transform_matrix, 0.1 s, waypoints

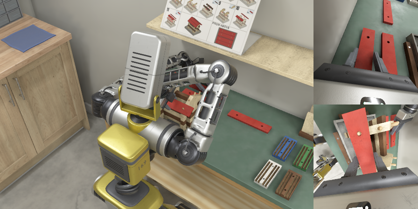R 292 47 158, 51 0 -86, 86 1 51, 45. L 620 52 18, 0 -80 -60, -100 0 0, 45. Base. Camera -650 -665 1198, 57 48 -66, 62 -79 -4
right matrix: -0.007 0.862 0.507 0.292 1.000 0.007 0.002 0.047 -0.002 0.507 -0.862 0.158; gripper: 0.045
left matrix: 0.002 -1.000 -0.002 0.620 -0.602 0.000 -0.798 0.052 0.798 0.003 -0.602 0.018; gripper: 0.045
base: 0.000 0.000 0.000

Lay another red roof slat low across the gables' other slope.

right matrix: -0.008 0.865 0.502 0.292 1.000 0.007 0.005 0.047 0.001 0.502 -0.865 0.156; gripper: 0.056
left matrix: 0.005 -1.000 -0.002 0.620 -0.607 -0.001 -0.795 0.053 0.795 0.005 -0.607 0.018; gripper: 0.035
base: 0.000 0.000 0.001
